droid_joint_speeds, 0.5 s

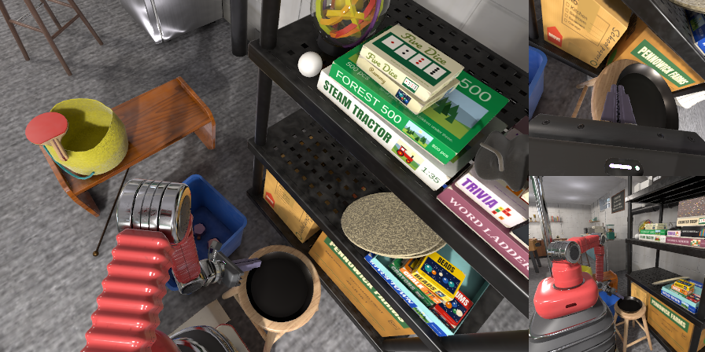R joints -47 80 111 -124 57 -24, 478 207 478, 75 -22 -62, 11 -89 44, 2. Camera 289 22 1567, 34 35 -87, 78 -62 6

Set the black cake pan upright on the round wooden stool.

[-0.01, 0.00, 0.00, 0.01, 0.00, -0.01, 0.82]
